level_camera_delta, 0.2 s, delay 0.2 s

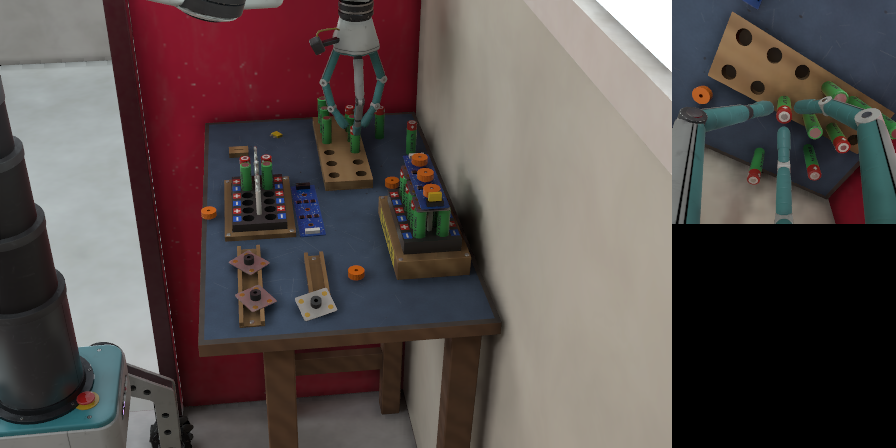R 30 730 1454, 0 100 0, -11 0 99, 27, tips 0 -20 200, 17 10 200, -17 10 199. Camera 804, 0 55 84, 100 1 0

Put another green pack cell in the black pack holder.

R500505500500500500493t500504500i495498499m503499500
